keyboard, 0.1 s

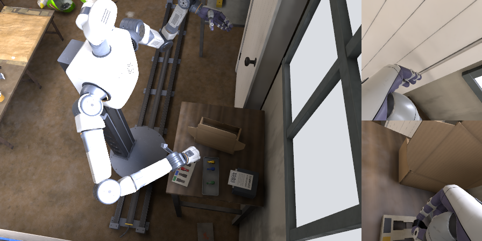R 8 1380 512, 4 100 4, 74 -5 67, 4, tips 15 34 124, 16 59 125, 7 45 63, -10 43 56, -22 42 51. L 168 984 1037, 38 21 -90, -84 -32 -43, 96, tips 15 12 123, 21 -106 124, 4 -106 125, -13 -107 122, -28 -104 102. Base. Camera 1435, -3 88 47, 100 3 0

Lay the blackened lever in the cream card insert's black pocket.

R> a5 f1 w4 q7 j2 x4
